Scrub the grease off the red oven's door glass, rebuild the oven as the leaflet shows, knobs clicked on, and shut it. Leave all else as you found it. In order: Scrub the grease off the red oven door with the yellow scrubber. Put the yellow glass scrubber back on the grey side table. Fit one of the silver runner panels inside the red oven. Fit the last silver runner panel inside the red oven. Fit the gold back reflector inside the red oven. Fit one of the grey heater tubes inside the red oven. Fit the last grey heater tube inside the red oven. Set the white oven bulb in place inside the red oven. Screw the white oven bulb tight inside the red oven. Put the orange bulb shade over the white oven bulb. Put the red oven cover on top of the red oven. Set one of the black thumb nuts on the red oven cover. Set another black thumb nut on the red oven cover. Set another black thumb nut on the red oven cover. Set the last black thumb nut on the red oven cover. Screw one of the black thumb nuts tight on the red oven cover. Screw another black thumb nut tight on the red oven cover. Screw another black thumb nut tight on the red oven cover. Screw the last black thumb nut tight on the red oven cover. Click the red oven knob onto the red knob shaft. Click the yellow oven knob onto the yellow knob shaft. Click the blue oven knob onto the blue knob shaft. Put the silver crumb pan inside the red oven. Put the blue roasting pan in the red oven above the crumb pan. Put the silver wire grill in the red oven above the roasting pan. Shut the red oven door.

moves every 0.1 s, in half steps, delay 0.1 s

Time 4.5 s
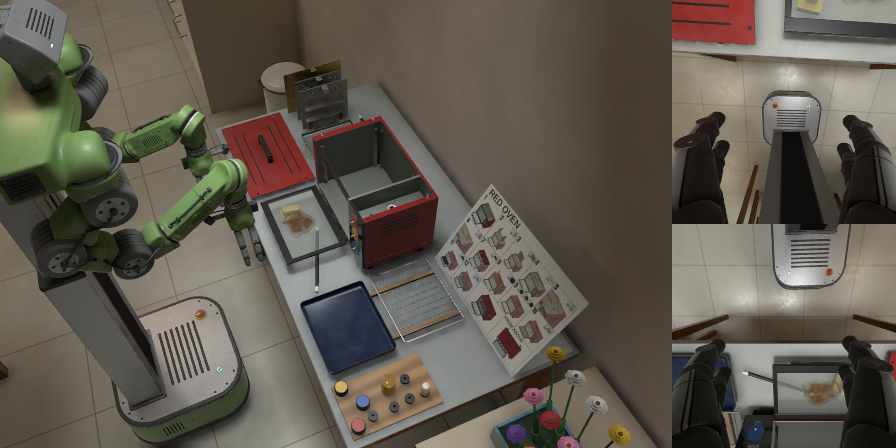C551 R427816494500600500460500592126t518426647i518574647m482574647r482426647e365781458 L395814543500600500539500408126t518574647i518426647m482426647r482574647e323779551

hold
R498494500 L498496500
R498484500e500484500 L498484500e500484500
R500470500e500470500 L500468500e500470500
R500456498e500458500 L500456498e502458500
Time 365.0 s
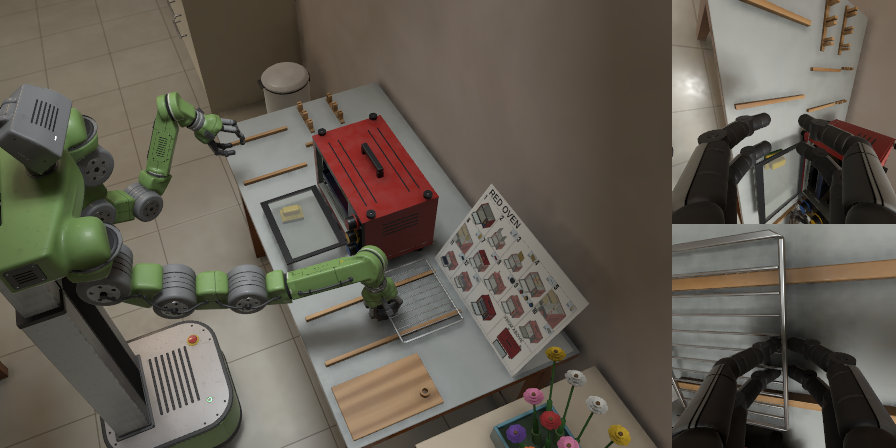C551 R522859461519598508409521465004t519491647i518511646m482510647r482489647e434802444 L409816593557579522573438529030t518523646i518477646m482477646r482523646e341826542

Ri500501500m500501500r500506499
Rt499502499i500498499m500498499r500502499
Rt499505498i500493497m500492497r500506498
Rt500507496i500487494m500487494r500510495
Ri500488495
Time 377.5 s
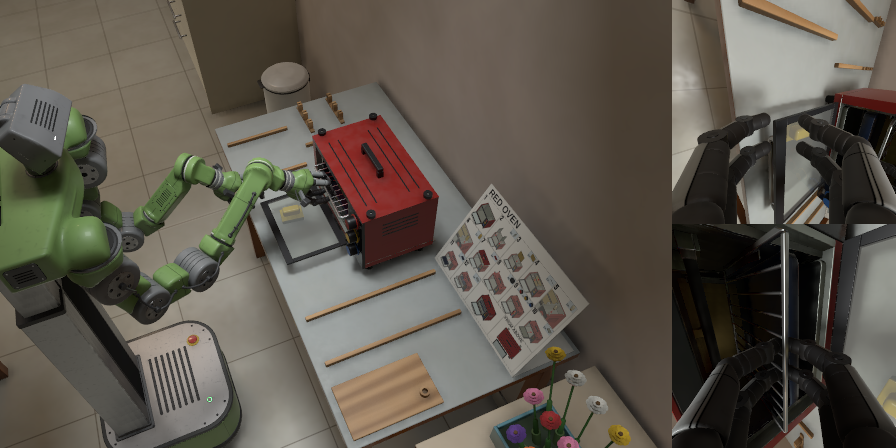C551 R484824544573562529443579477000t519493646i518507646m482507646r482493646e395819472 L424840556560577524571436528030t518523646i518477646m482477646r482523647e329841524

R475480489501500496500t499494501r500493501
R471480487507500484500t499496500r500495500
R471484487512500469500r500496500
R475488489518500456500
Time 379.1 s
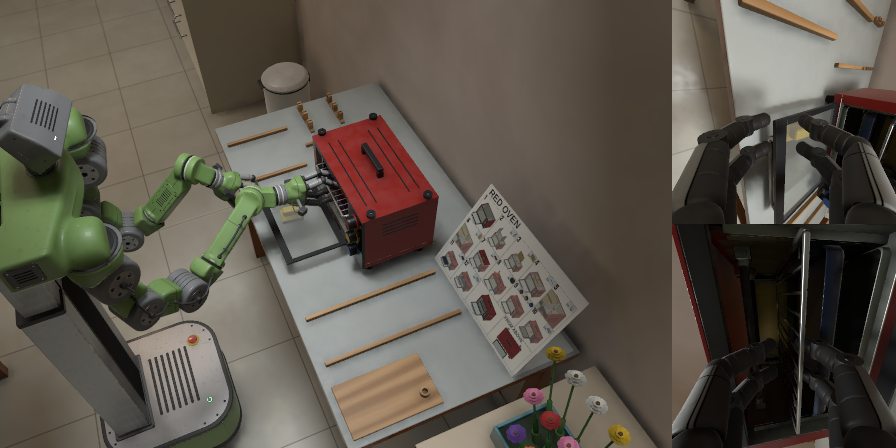C551 R486819545591518536483598493020t518485646i518520648m482520648r482485646e385832463 L424840556560577524571436528030t518523646i518477646m482477646r482523647e329841524

R449496477496500511500i500496498m500497499
R464494485i500496499m500497500
Ri500496499m500496500
hold
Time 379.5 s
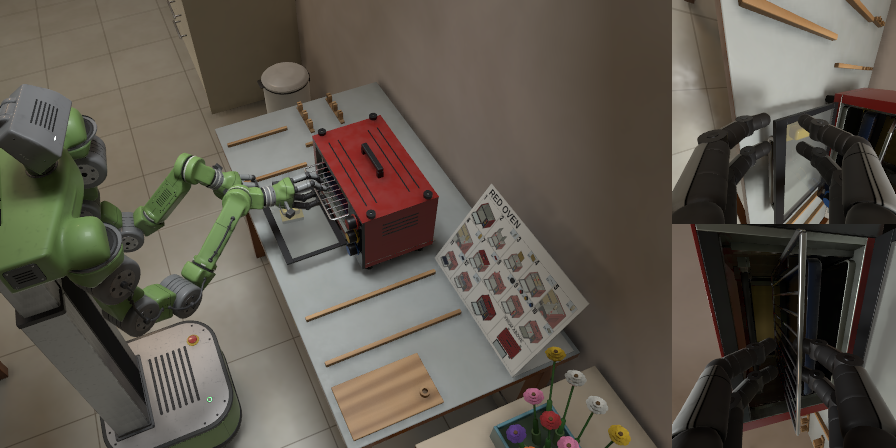C551 R477819542590524536478597491017t518484646i518518647m482519647r482485646e381833460 L424840556560576524571436528030t518523646i518477646m482477646r482523647e329841524

hold
Rm500498499
hold
R504498499
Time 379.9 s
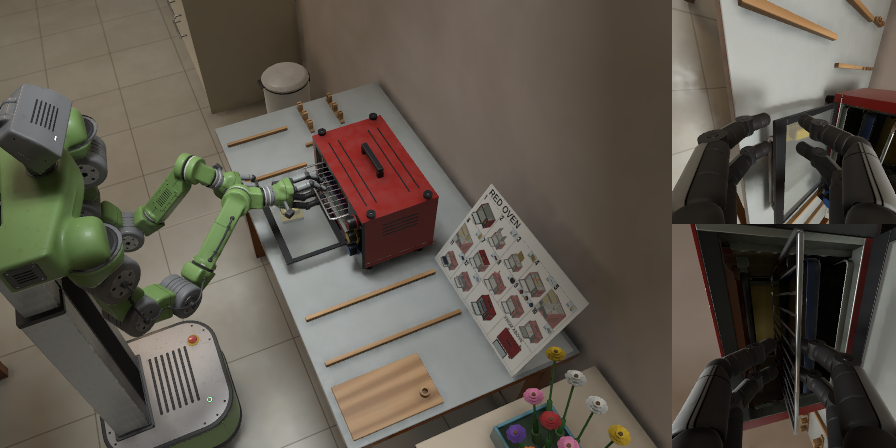C551 R478819542590524536478597491016t518484646i518516647m482516647r482485646e381833460 L424840556560577524571436528030t518523646i518477646m482477646r482523647e329841524

R515498505
R524498510502498498500
R527498511
R526500509502500498500
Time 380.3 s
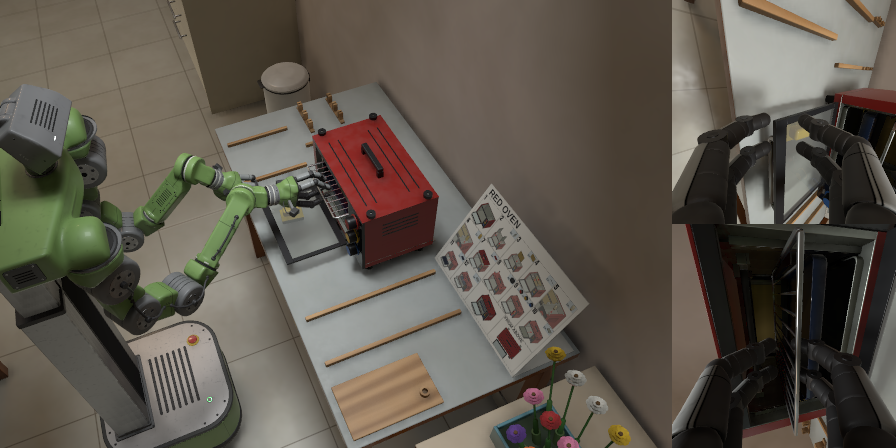C551 R481819544590523536479597491015t518484646i518516647m482516646r482485646e383832462 L424840556560577524571436528030t518523646i518477646m482477646r482523647e329841524

R524498508501500496500
R518498507
R511498504
R506496501
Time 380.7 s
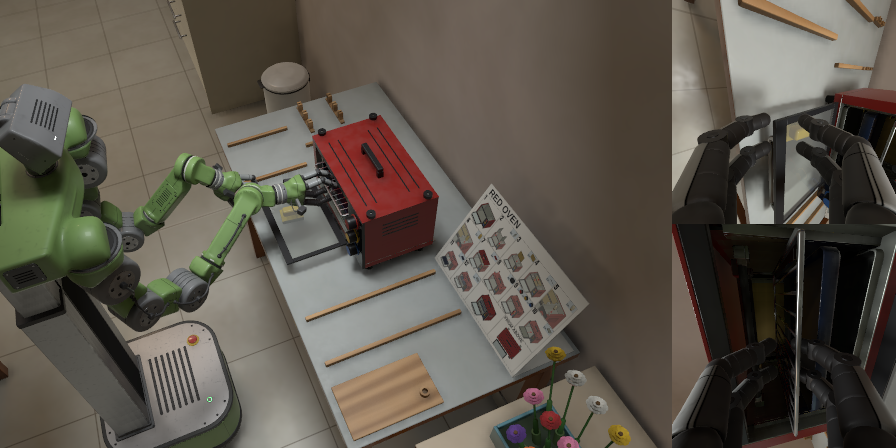C551 R486819546591521537481598491015t518484646i518516647m482516646r482485646e386831464 L424840556560577524571436528030t518523646i518477646m482477646r482523647e329841524

R504498499
hold
hold
hold
R498510498502500500500
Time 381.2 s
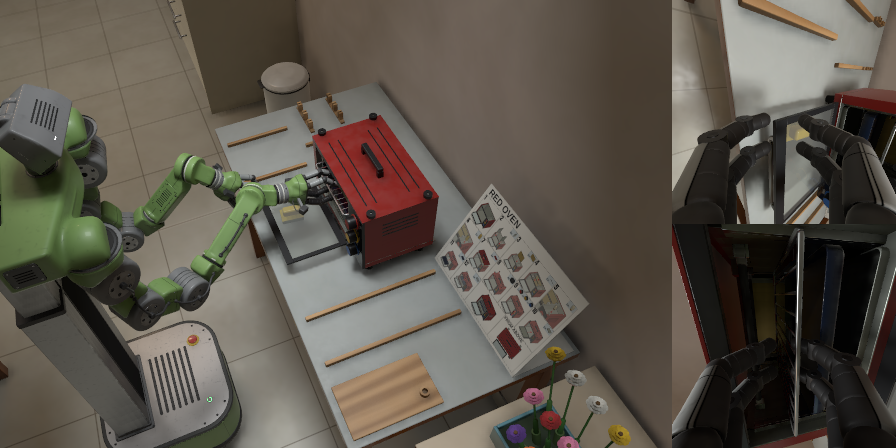C551 R487819546591521537481598492015t518484646i518516647m482516646r482485646e387831464 L424840556560577524571436528030t518523646i518477646m482477646r482523647e329841524

R496520499
R487518494
R475510489i500501500m500501500
R467504486i500501500
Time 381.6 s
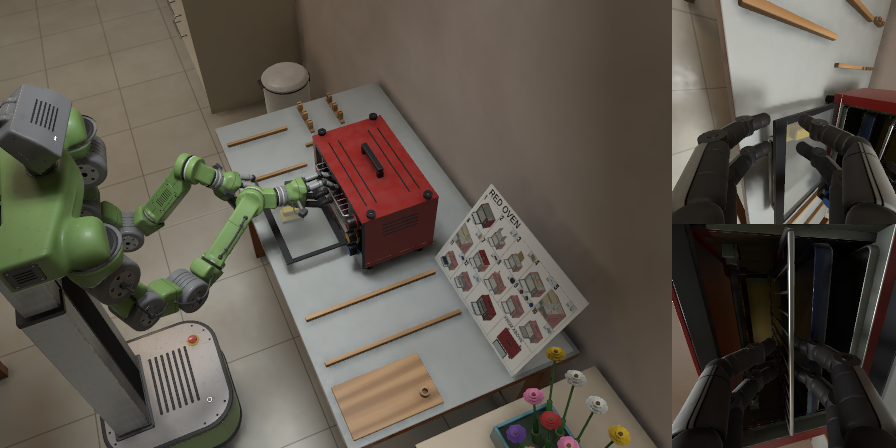C551 R486822546591521537481598492015t518484646i518515646m482515646r482485646e385832463 L424840556560577524571436528030t518523646i518477646m482477646r482523647e329841524

R464498485
R471486487502502498500
R484478491
R491480496502500498500
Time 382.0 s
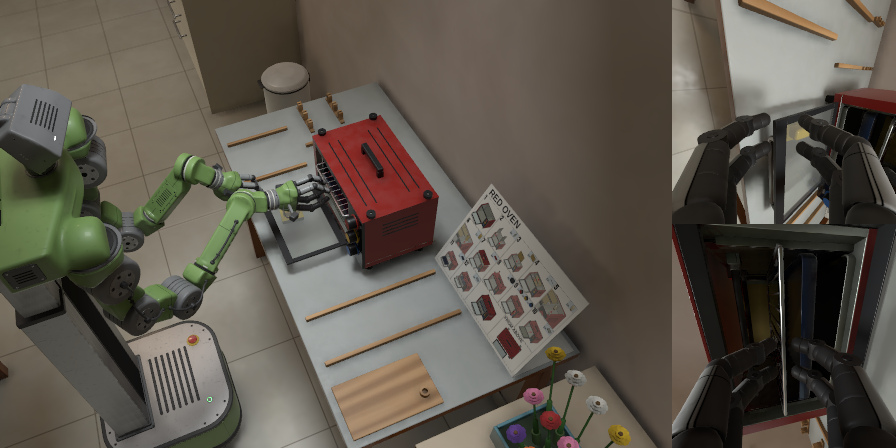C551 R480822543591520536481598493016t518484646i518516646m482516646r482485646e381834460 L424840556560577524571436528030t518523646i518477646m482477646r482523647e329841524

R496486499
hold
hold
R498498498
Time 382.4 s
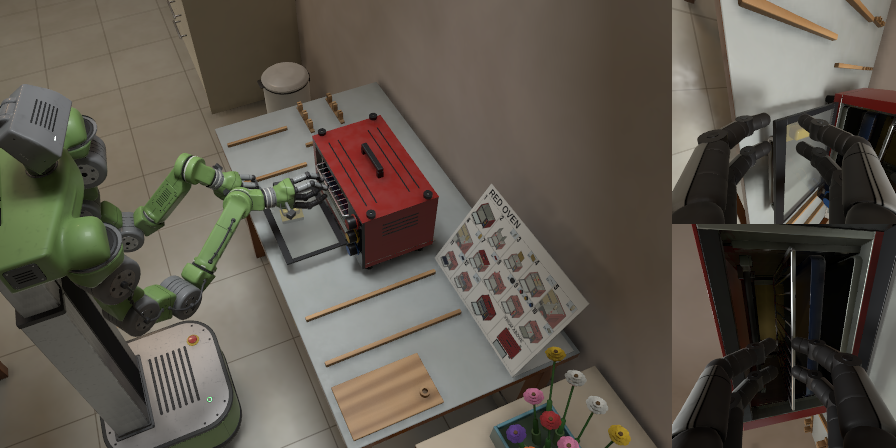C551 R479819543591519537482598493016t518484646i518516646m482516646r482485646e381834460 L424840556560577524571436528030t518523646i518477646m482477646r482523647e329841524

hold
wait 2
R511498502500500498500
R524498506499500496500
R528498509
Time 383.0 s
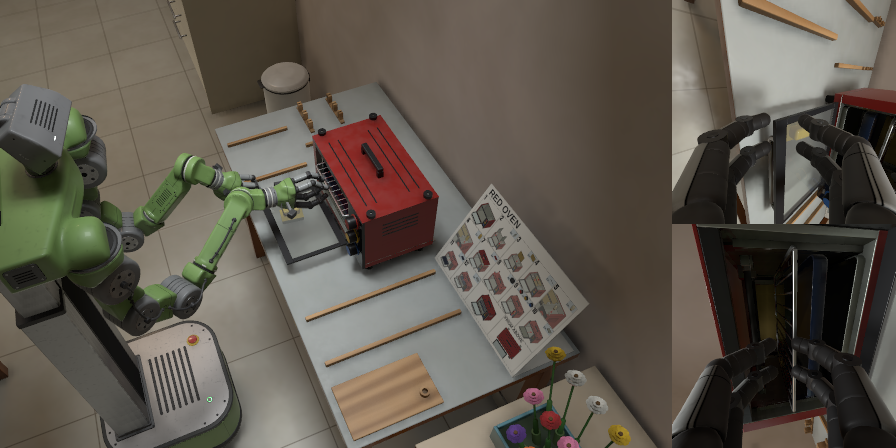C551 R480819543591518536483598493016t518484646i518516646m482516646r482485646e381834460 L424840556560577524571436528030t518523646i518477646m482477646r482523647e329841524

R526498509
R524498510
R522498508
R513498504
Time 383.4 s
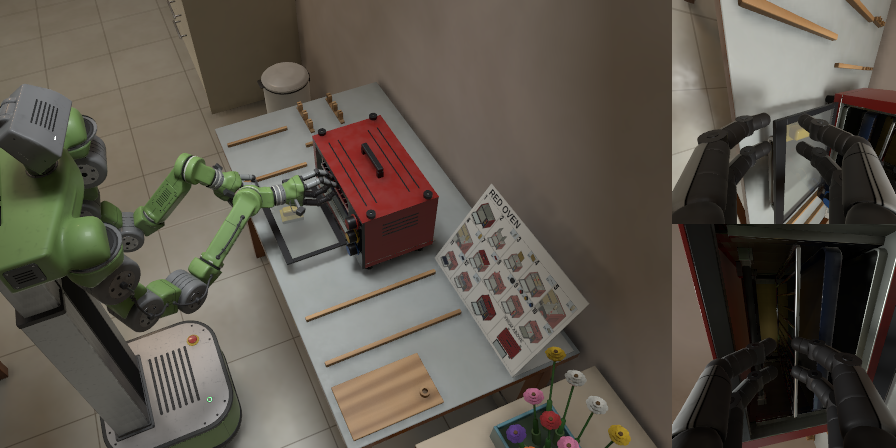C551 R486819546591518536484598493016t518484646i518516646m482516646r482485646e385832463 L424840556560577524571436528030t518523646i518477646m482477646r482523647e329841524

hold
R489498494
R473498487500500502500
R455498480497500507500
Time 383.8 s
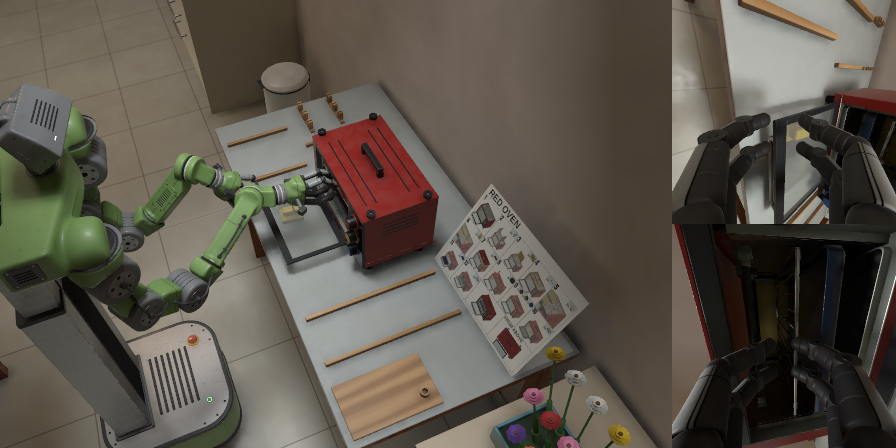C551 R486819545591518536483598493016t518484646i518516646m482516646r482485646e386832464 L424840556560577524571436528030t518523646i518477646m482477646r482523647e329841524

R447496478496500511500
R462496483
R486498492498500502500
hold
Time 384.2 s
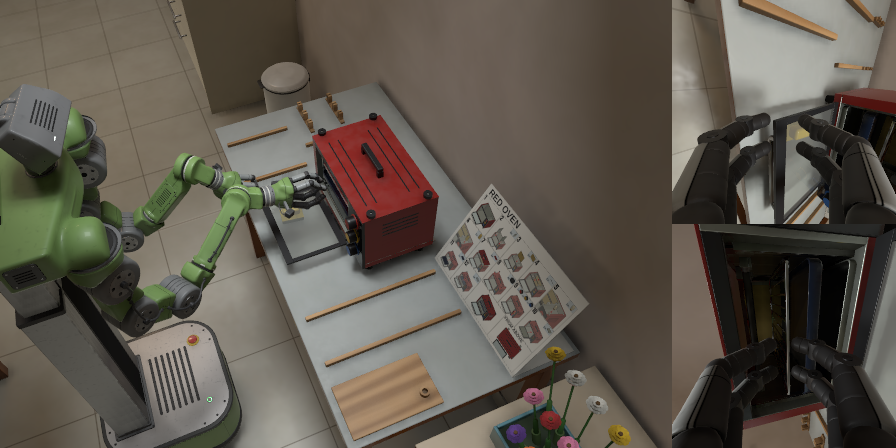C551 R477819542590523536478597491016t518484646i518516646m482516646r482485646e381833460 L424840556560576524571436528030t518523646i518477646m482477646r482523647e329841524

hold
R490492482497500507500t500496500i500503500m500503500r500496500 L504520501
R478484460494500513500t500491500i500509500m500509500r500491500 L513538504
R467476433492502522500t500488500i500511500m500511500r500488500 L529540511
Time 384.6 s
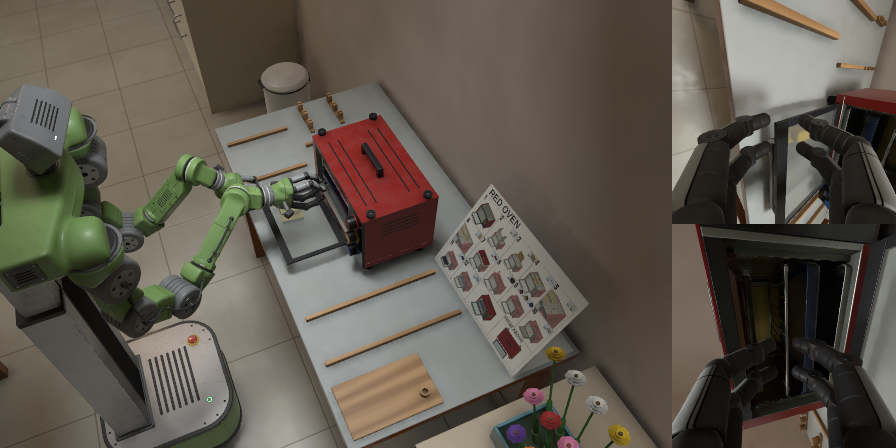C551 R476818540589527536475596489019t518482646i518517646m482518646r482483646e381833460 L425843557560577523571436528030t518523646i518477646m482477646r482523647e328841524

R460472412489502529500t500492500i500509500 L542528516
R463468395486500533500 L537502513
R471470385485500536500 L522474508502500498500
R488472378485502536500 L511454504503500495500
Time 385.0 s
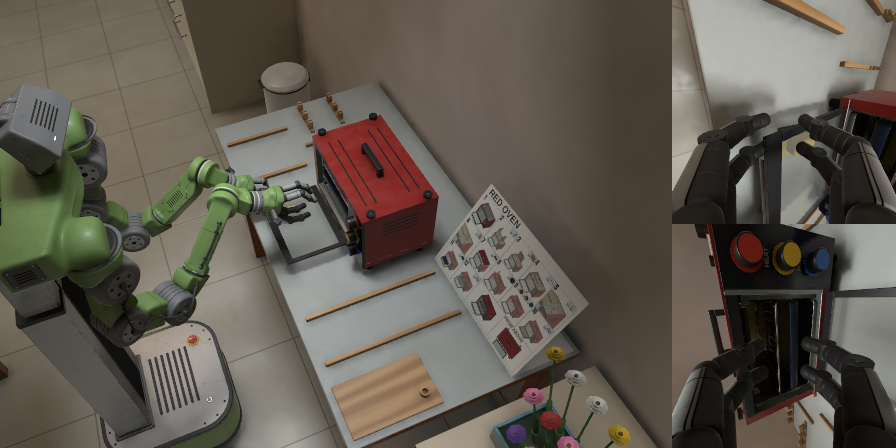C551 R468813521582547533456588482039t518472646i518527646m482527646r482472647e379831453 L432847559560577523571436528030t518523646i518477646m482474647r482523647e333842526

R502476375485502538500 L507442503m500506499
R514480375485500538500 L511426504503498493500m500509499
R520484374485500536500 L518412507502498491500m500510498
R520484374485502536500 L529402511502500491500m500511498
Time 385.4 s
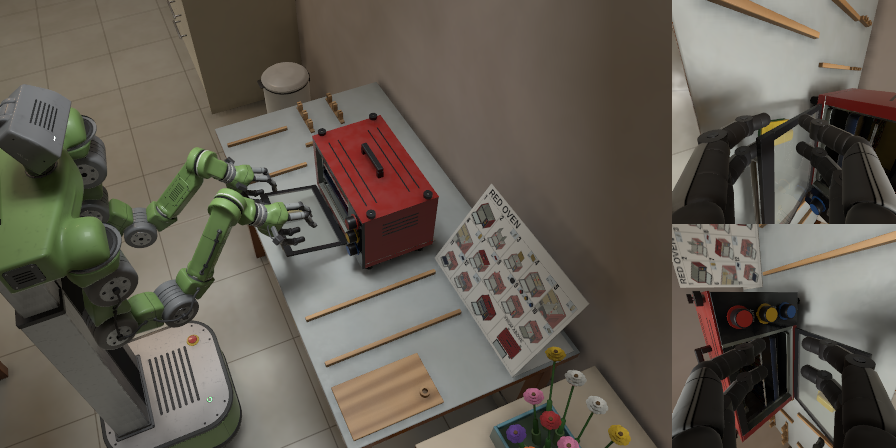C551 R469809495566570527435572474040t518472646i518528646m482528646r482472646e384823448 L435835560563574525569433527030t518523646i518477646m482470648r482523647e339839527

R519484376485502536500 L540402515504500491500m500513497
R518484382486502533500 L551406521506500487500m500513497
R516486395487502529500e536440475 L558414523507500482500m500512497
R511488422490500520500 L562426527508500480500m500510498
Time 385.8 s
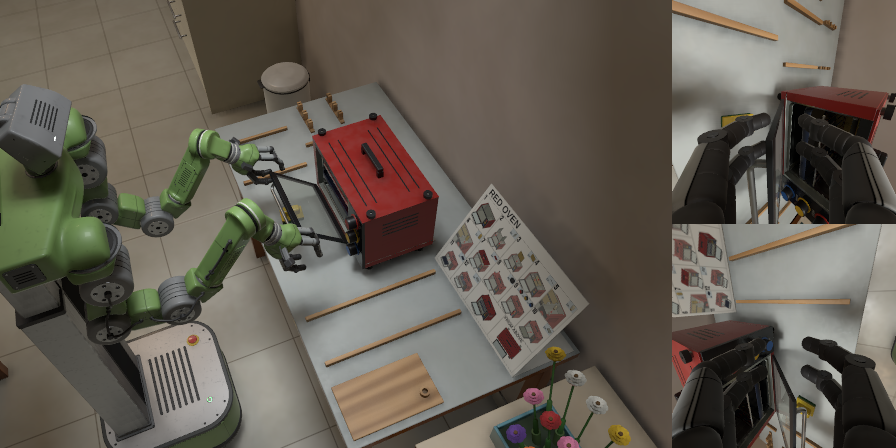C551 R472806469547586519420551468040t518472646i518528646m482528646r482472646e391810442 L444815564568568527563427525030t518523646i518477646m482476646r482523647e353832532

R508492449492500514500 L562438525508500478500m500509498
R501498473 L553454522506500480500
L542468518505500485500
L536478517504498489500m500504499
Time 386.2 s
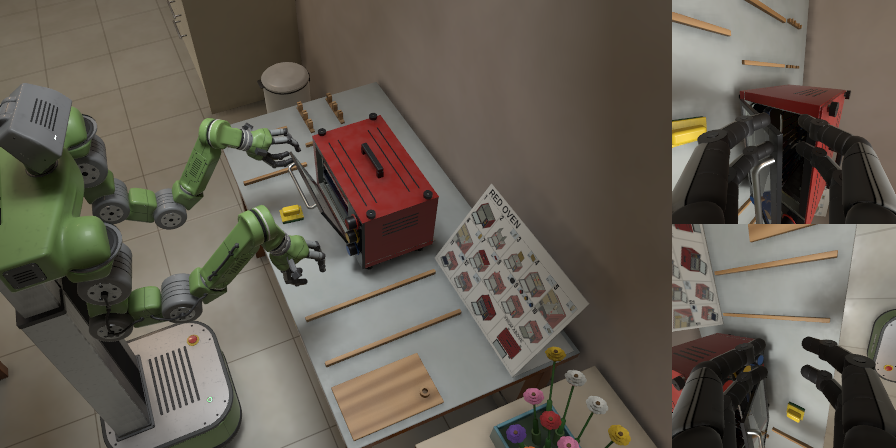C551 R473805460539591516416542466040t518472646i518528646m482528646r482472646e394802438 L457804569576557530553418521030t518523646i518477646m482481646r482523647e363828535

R498498500 L536484515503498493500m500502499
L533488514m500497501
L525490511502500498500m500494501
L493488503m500494502
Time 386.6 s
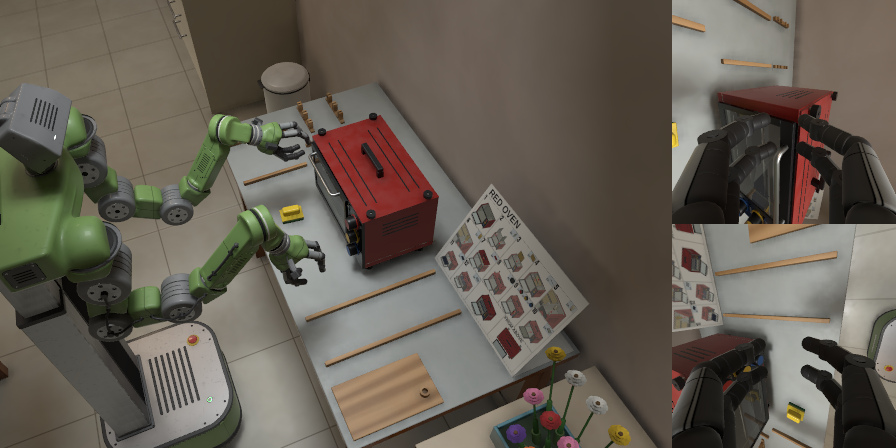C551 R473805460539591516416542466040t518472646i518528646m482528646r482472646e394802438 L465800572578554532550416520030t518523646i518477646m482483645r482523647e368825537

L454486495500500500500
L415480494496500509500
L390476499492500520500m500499500
L383472509488500531500
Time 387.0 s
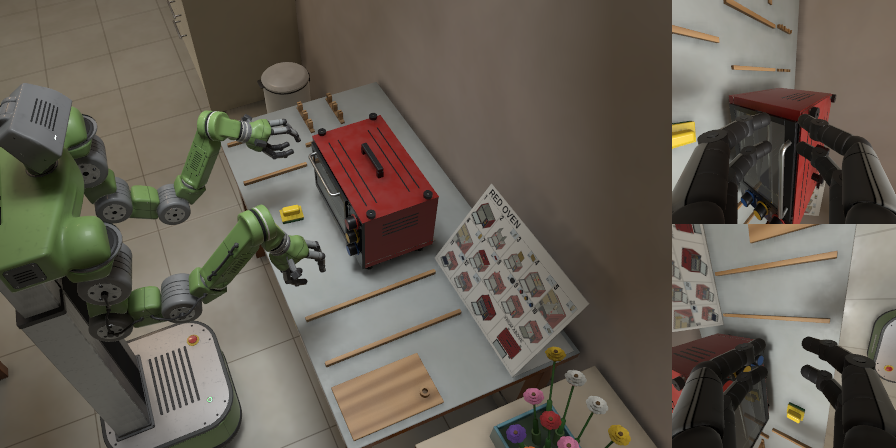C551 R473805460539591516416542466040t518472646i518528646m482528646r482472646e394802438 L454797572576557531553418521030t518523646i518477646m482478647r482523647e365825537

L393472515485500536500
L421476513486500531500
L449484508490500522500
L472492503
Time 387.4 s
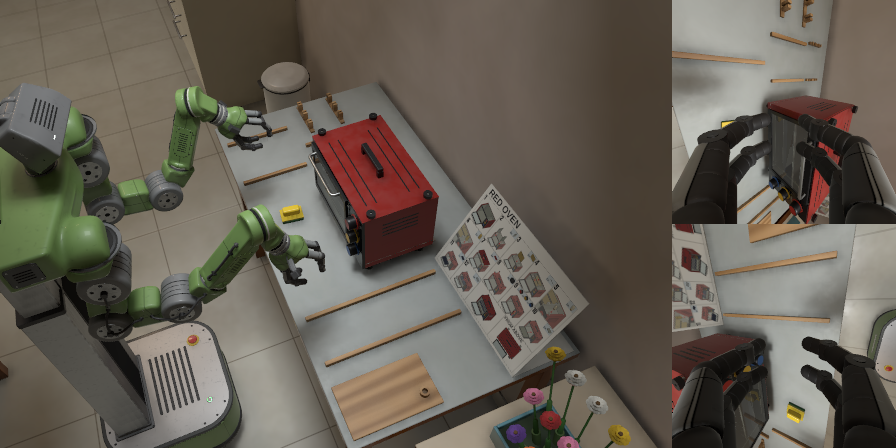C551 R473805460539591516416542466040t518472646i518528646m482528646r482472646e394802438 L434793575562574525569433528030t518523646i518477646m482478647r482523647e361814541

L488496500
hold
hold
hold
hold
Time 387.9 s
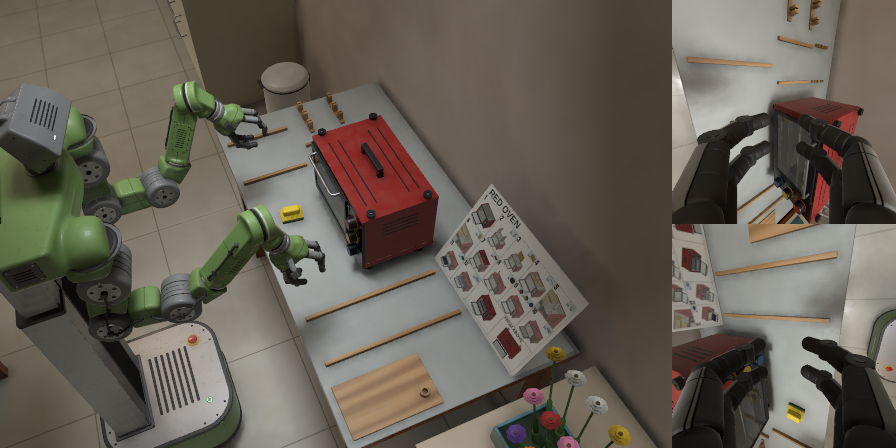C551 R473805460539591516416542466040t518472646i518528646m482528646r482472646e394802438 L432792575560577524571436529030t518523646i518477646m482478647r482523647e359810542

hold
R498496500 L496500501
hold
R498498500
Le494492499
hold
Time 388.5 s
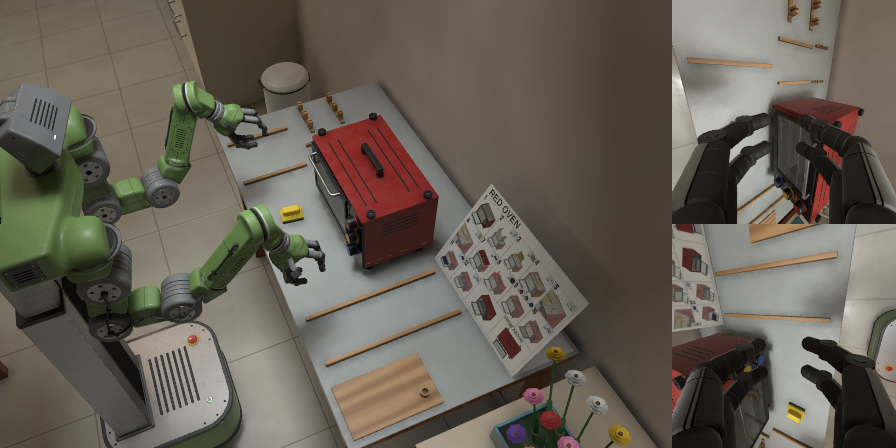C551 R473805460539591516416542466040t518472646i518528646m482528646r482472646e394802439 L431793576560577524571436529030t518523646i518477646m482478647r482523647e359810542

hold
hold
hold
hold
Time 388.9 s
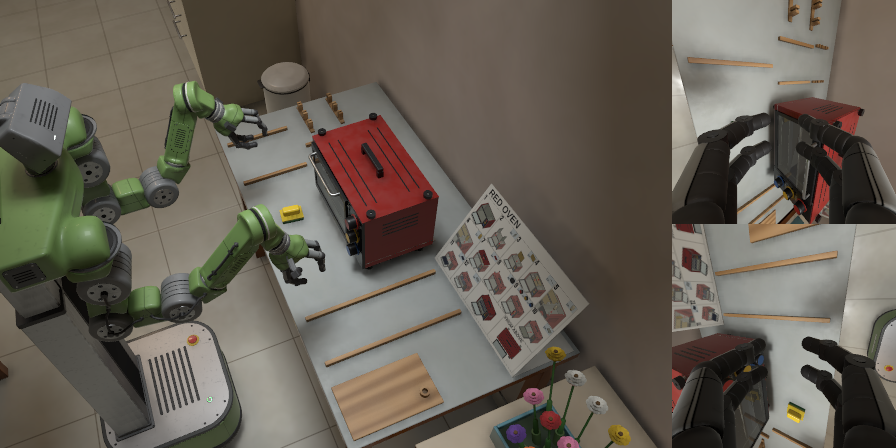C551 R473805460539591516416542466040t518472646i518528646m482528646r482472646e394802439 L431793575560577524571436529030t518523646i518477646m482478647r482523647e359810541

hold
hold
hold
hold
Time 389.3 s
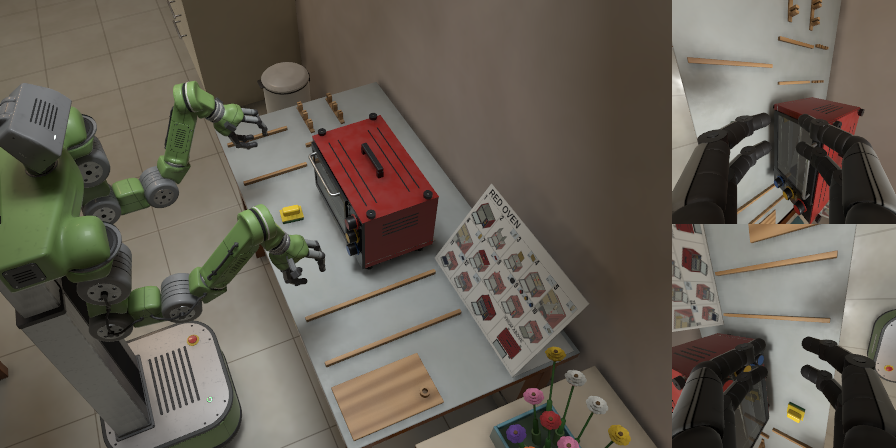C551 R473805460539591516416542466040t518472646i518528646m482528646r482472646e394802439 L431793576560577524571436529030t518523646i518477646m482478647r482523647e359810541

hold
hold
hold
hold
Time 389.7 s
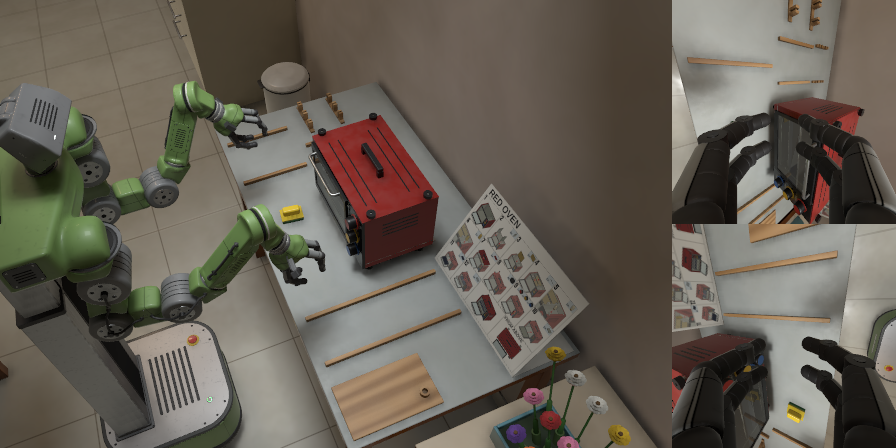C551 R473805460539591516416542466040t518472646i518528646m482528646r482472646e394802439 L431793576560577524571436529030t518523646i518477646m482478647r482523647e359810541

done
